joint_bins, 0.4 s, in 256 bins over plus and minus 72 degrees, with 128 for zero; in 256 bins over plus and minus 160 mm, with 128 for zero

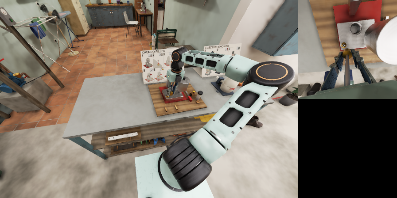R joints -111 -64 -95 103 -65 80 -160, 490 -148 125, -1 0 -100, 17 -98 0, 31. Torso joints 343. Base. Camera -3 120 656, 64 -12 -76, -19 -98 0

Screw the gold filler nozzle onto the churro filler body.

122 124 125 125 124 127 117 35 128 128 128 128
